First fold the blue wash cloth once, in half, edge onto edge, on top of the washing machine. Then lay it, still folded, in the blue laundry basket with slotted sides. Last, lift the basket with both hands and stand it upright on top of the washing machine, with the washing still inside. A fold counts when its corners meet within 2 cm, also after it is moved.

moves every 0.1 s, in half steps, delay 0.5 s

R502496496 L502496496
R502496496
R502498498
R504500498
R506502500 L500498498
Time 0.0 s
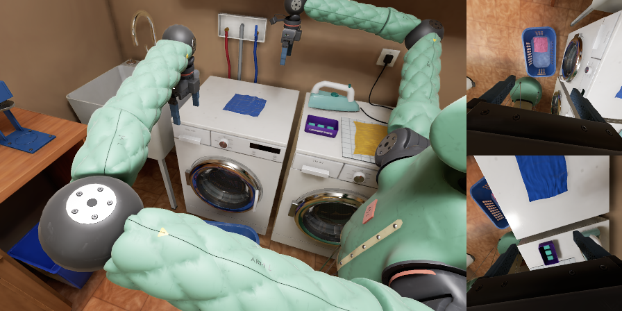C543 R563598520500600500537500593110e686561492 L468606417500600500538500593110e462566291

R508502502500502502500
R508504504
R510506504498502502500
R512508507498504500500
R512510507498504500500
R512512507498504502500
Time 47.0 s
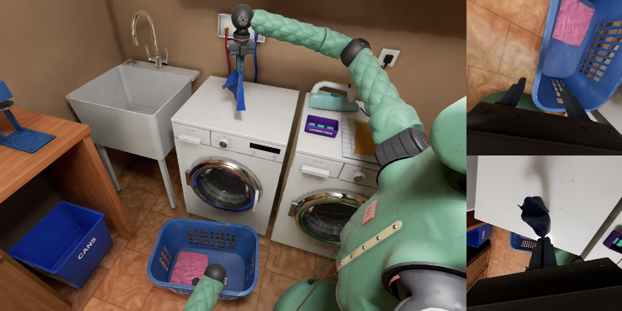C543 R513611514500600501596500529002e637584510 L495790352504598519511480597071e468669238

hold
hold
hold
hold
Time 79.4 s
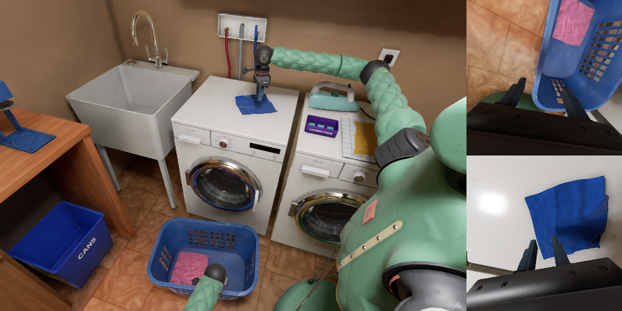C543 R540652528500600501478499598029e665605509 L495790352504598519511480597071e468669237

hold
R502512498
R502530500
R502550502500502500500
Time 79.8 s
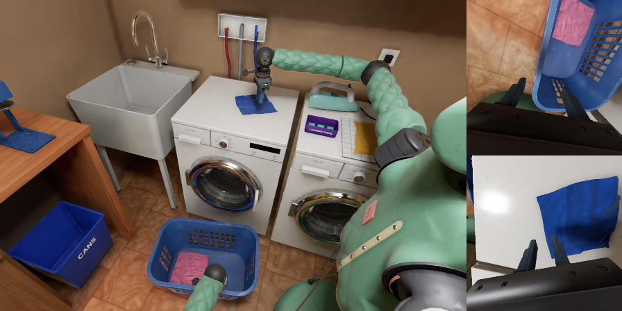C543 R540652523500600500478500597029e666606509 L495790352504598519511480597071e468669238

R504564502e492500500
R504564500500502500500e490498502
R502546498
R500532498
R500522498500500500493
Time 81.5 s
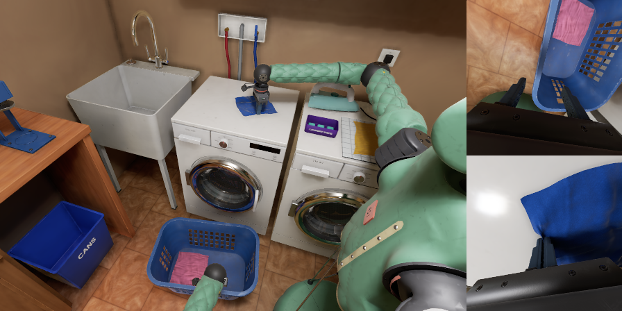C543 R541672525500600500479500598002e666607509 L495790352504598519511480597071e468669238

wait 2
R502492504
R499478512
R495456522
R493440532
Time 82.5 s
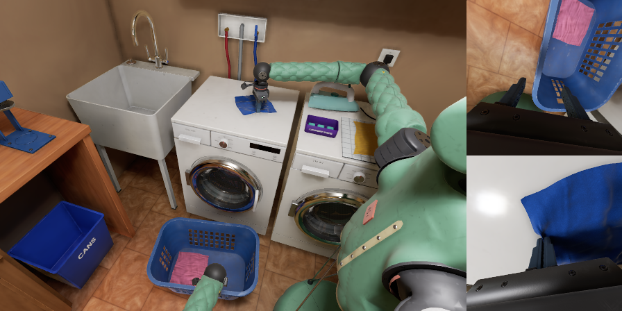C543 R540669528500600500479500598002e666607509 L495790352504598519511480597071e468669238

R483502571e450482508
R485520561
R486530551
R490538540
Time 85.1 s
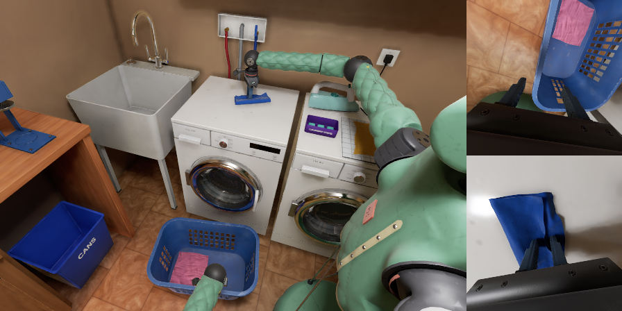C543 R531669563500600500479501598024e647602512 L495790352504598519511480597071e468669237

R502474492500460500508
R504480490500446500500
R505478488500434500506
R507480486500430500500
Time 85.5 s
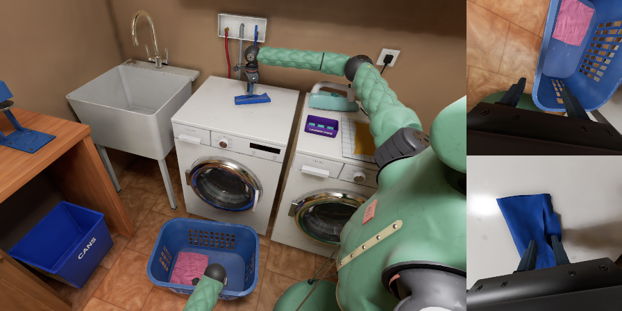C543 R530662563500600500476500597035e647601512 L495790352504598519511480597071e468669237

R505480486500430500503
R505484488500430500500e492492500
R505486488500430500500
R507486486500430500500
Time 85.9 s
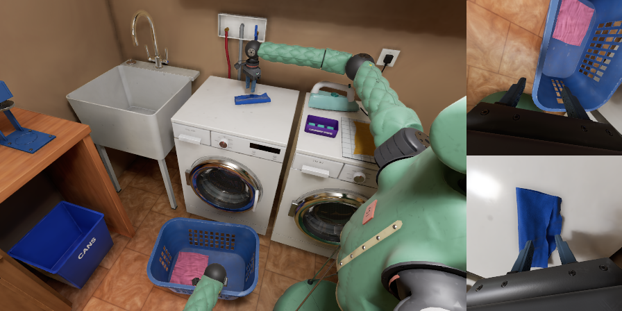C543 R531657562500600500445500583049e648600512 L495790352504598519511480597071e468669237

R507488486500430500500
R505490488500436500500
R504492490500446500500
R502492492500462500500
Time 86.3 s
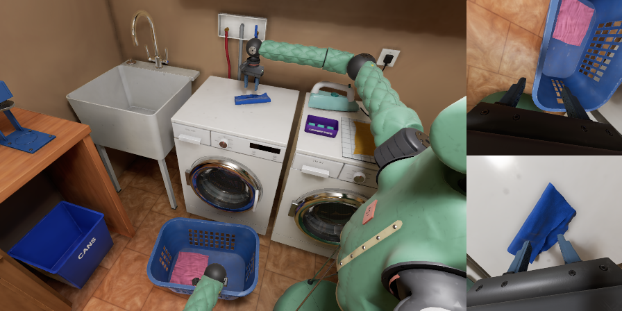C543 R532654560500600500407500538052e650599511 L495790352504598519511480597071e468669237

R502492494500476500500
R502494494500488500500
hold
hold
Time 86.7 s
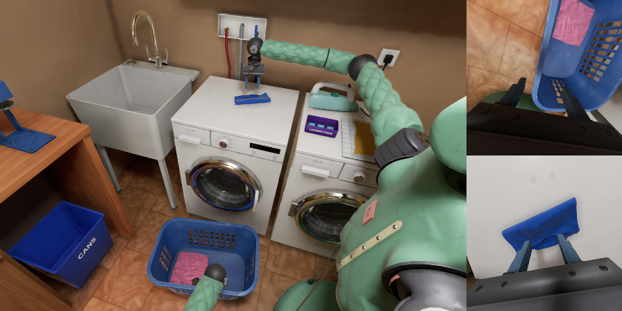C543 R533652557500600500400500490052e651601511 L495790352504598519511480597071e468669237

R500496498
hold
hold
R500498498500510500497
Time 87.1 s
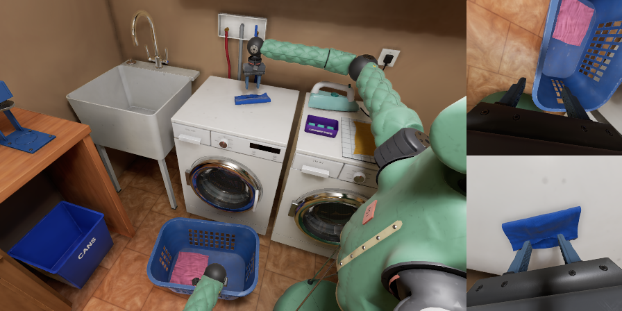C543 R533652557500600500402500479052e652601511 L495790352504598519511480597071e468669237

R500500500500520500488e484492501
R498506504500536500500
R498508506500554500489
R498514506500566500500
R498514508502572500493
R498516510502576500500e476498503
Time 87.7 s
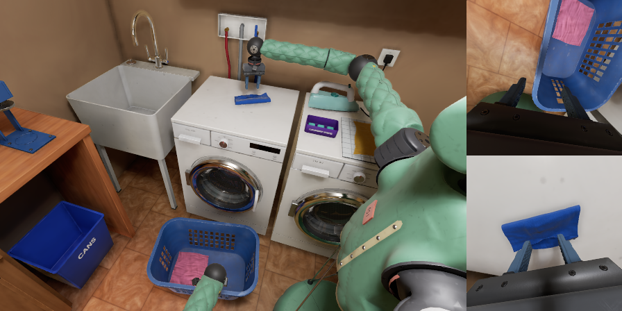C543 R533652557500600500401500484046e651601511 L495790352504598519511480597071e468669237

R496516510500574500500e472494503
R496514508500574500500e472494503
R496516508500574500500
R496514508500572500500
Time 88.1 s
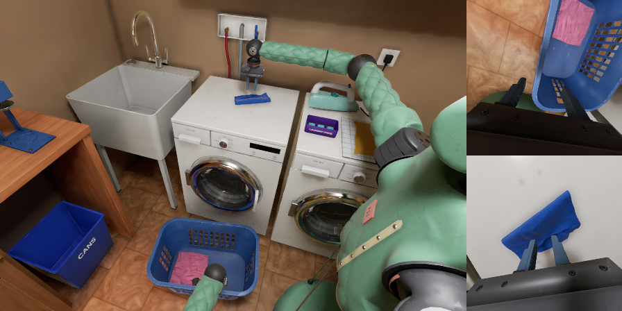C543 R532655559500600500403500526022e650601511 L495790352504598519511480597071e468669237

R498516508502568500497
R498522506502554500500
R500530504500540500497
R500532502500522502500
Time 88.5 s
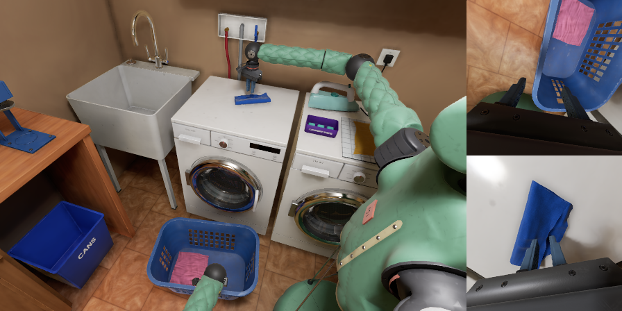C543 R531660561500600500433500574022e648600512 L495790352504598519511480597071e468669237

R500526500500508502493e482500501
R502514498
R502500498500500500488
R502496498
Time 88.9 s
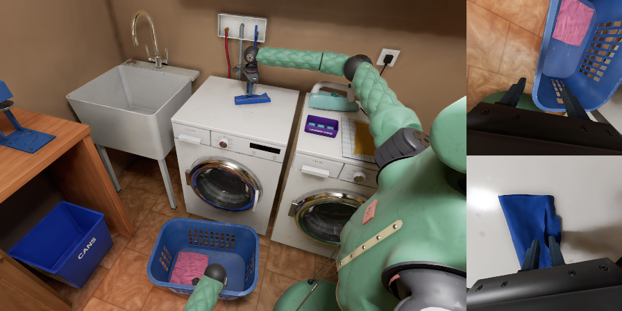C543 R530665563500600500473500596019e646601512 L495790352504598519511480597071e468669237

R500496500
R500496500
hold
R500496500
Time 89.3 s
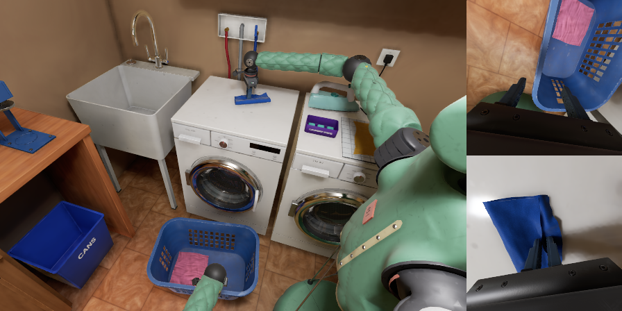C543 R530671564500600500479500598003e645602512 L495790352504598519511480597071e468669237

R500494500
R500488500
R500484502
R500486506
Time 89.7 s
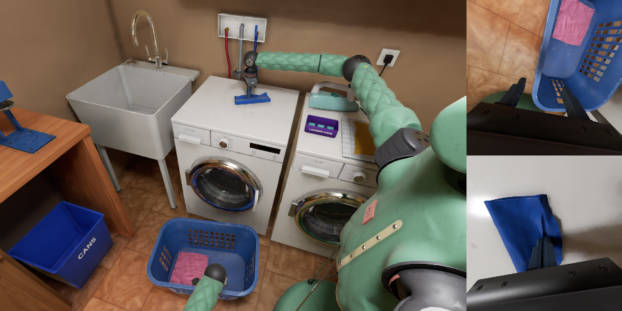C543 R530671565500600499479500598001e645602512 L495790352504598519511480597071e468669237

R498490510
hold
hold
hold
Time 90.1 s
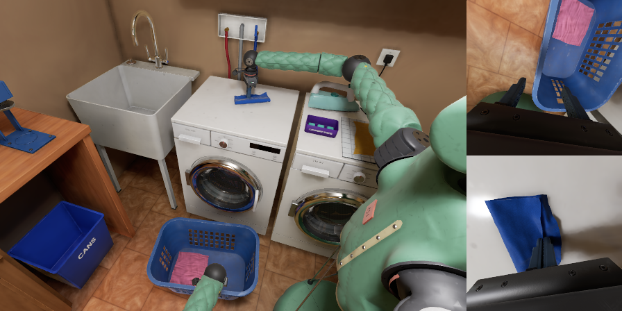C543 R529670565500600499479500598001e645602512 L495790352504598519511480597071e468669237

hold
hold
hold
hold
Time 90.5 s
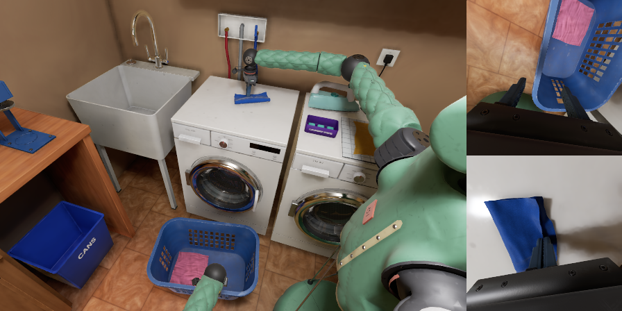C543 R529669567500600499479500598001e643601512 L495790352504598519511480597071e468669237

R500494498
hold
R500496496
R500496496
hold
R502496498502500500513
R502494498
R502492498500500500523
R500490496
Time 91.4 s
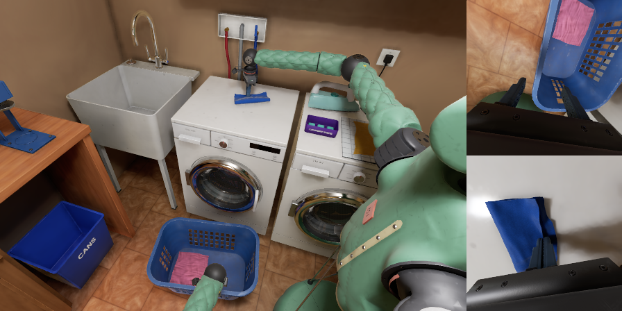C543 R529669567500600500479500598001e643601512 L495790352504598519511480597071e468669237

R500488496
R500478498
R502464498500498500507
R504450496500494500500
R508442496500490500505
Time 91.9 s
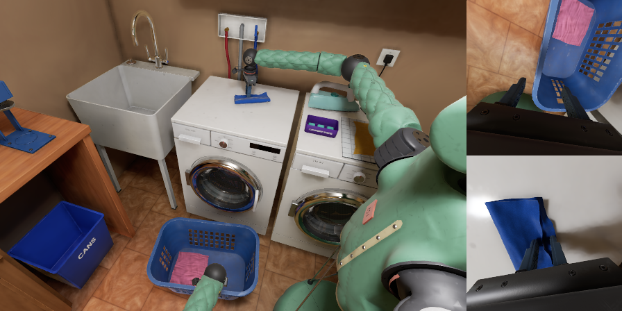C543 R529669567500600500479500598024e643601512 L495790352504598519511480597071e468669237

R512454495500478500500
R518472495500468500505e498492500
R522480495500460500500
R524480495500456500506
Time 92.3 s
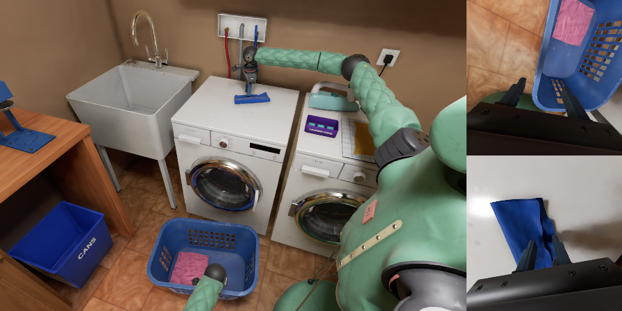C543 R529665567500600500479500598031e643601512 L495790352504598519511480597071e468669237

R524480493500456500500
R524478491500456500504
R524480493500454500500
R524482493500456500500
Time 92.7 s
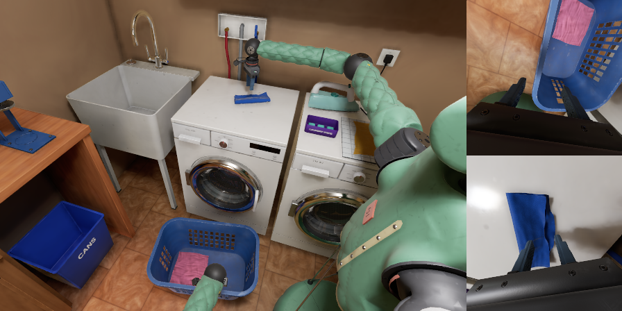C543 R531656566500600500464500593041e646599512 L495790352504598519511480597071e468669237

R522486493500456500500
R524488493500454500504
R524488493500456500500
R524488493502458500500
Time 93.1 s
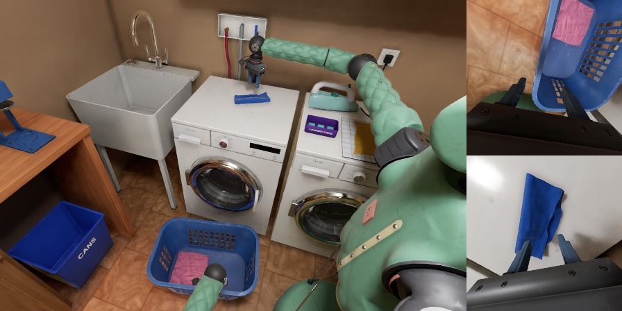C543 R536652565500600500435500576051e651600511 L495790352504598519511480597071e468669237

R524490493502456500500e508500498
R524492493500454500500e506496498
R524492493500454500500
R524494493500456500500
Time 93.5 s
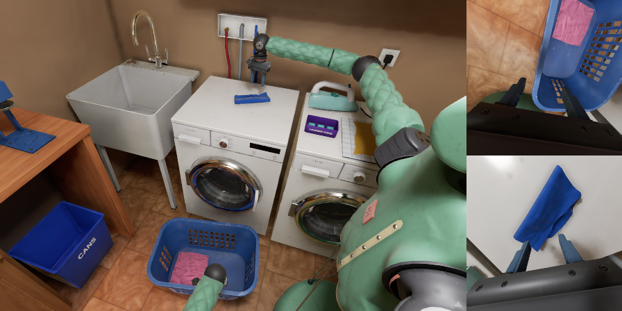C543 R541650565500600500413500549055e656602511 L495790352504598519511480597071e468669237

R522496493500460500500
R520496493500464500500
R514494495500474500500
R508494496500484500500
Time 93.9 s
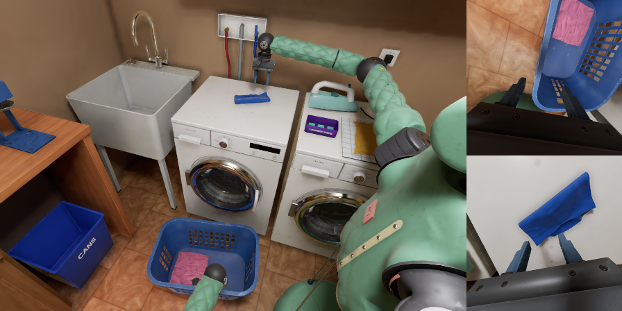C543 R546649564500600500402500518055e661602510 L495790352504598519511480597071e468669237

hold
hold
hold
R504508496500500500500
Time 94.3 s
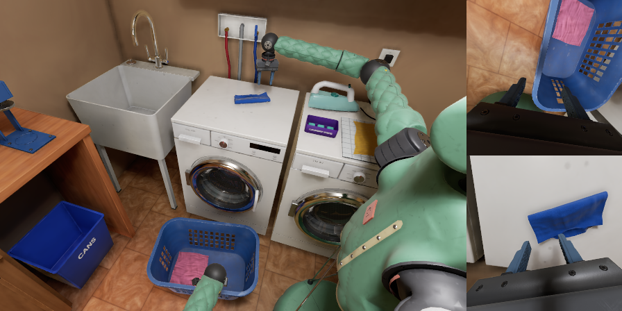C543 R551648563500600500401500486055e665604509 L495790352504598519511480597071e468669237

R504522496500500500503
R506544494500500502500
R506560492
R506566494500498502500
